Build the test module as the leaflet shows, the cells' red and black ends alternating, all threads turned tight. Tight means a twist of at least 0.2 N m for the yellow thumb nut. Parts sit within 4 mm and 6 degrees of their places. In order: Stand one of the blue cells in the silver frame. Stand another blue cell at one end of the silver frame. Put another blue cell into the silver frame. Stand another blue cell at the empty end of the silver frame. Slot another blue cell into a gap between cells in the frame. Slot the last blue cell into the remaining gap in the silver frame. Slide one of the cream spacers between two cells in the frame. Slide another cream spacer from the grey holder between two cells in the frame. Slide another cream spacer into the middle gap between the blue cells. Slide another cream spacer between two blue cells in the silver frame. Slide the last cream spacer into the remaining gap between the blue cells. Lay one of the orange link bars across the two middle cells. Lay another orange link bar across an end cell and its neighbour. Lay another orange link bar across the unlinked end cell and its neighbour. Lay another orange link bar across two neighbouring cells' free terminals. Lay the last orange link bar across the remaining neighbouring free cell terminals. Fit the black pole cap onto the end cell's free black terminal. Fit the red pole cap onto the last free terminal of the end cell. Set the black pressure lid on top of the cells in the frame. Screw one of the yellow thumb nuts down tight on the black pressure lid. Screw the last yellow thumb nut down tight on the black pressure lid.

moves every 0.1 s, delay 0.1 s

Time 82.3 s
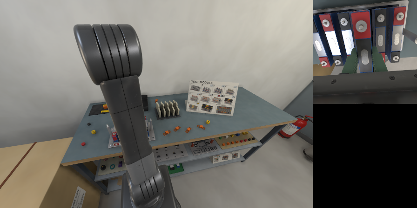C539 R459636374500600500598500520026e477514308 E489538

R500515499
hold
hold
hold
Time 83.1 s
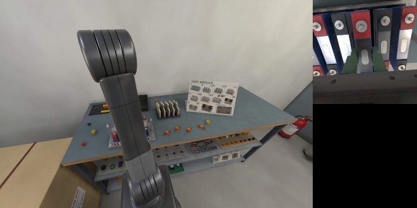C539 R459643374500600500598500521026e474516313 E489538

R500507498
R500509499
R501511499
R501513499
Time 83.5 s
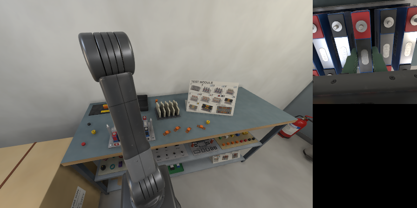C539 R459648374500600500598500521026e472517316 E489538

R501511499
R501508499
R500503499
hold
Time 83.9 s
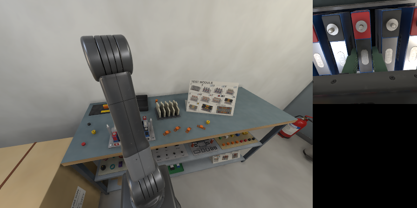C539 R459651374500600500598500521026e470519320 E489538

hold
R500497500
hold
hold
hold
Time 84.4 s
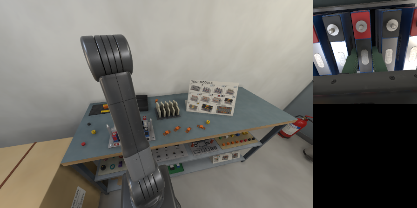C539 R459651374500600500598500521026e470519319 E489538

hold
R501500499500500500510
R501500499500500500506
hold
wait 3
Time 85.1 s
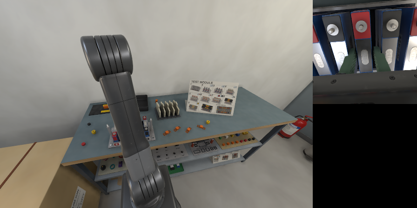C539 R459651374500600500598500521032e470519319 E489538

R500497499
R500490499
R501480499
R504469501
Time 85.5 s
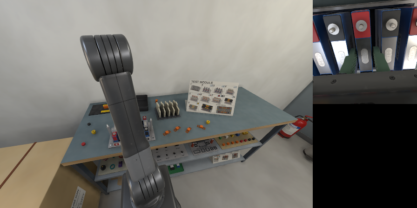C539 R459648374500600500598500521032e472517316 E489538

R509464508
R519469521
R529477533500500500496
R537487541
